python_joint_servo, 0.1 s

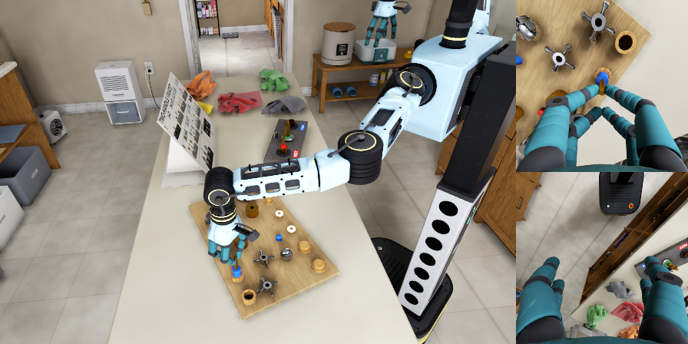R joints -21 133 52 114 -45 92 142, 363 -192 369, 0 0 -100, 0 100 0, 112, tips 19 -66 131, 19 66 131, -19 66 131, -19 -66 131. L joints 113 108 -115 59 86 -84 -125, 202 748 86, 0 0 -100, -22 98 0, 5, tips 19 10 131, 19 -11 131, -19 -7 131, -19 7 131. Torso joints 729. Base. Camera -259 1073 767, 58 -55 -61, -71 -70 -4
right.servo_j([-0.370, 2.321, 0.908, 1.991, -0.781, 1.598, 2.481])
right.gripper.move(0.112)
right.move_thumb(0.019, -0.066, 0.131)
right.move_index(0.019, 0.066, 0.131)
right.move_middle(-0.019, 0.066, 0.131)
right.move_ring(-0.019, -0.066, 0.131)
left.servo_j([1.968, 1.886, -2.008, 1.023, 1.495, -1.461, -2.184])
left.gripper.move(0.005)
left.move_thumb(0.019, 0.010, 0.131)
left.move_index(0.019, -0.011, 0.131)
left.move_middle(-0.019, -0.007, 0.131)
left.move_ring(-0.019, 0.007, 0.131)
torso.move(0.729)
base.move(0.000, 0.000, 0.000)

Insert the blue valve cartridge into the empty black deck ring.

left.servo_j([1.968, 1.886, -2.003, 1.025, 1.492, -1.464, -2.183])
left.gripper.move(0.000)
left.move_thumb(0.019, 0.000, 0.128)
left.move_index(0.019, 0.005, 0.125)
left.move_middle(-0.019, 0.005, 0.125)
left.move_ring(-0.019, -0.004, 0.125)
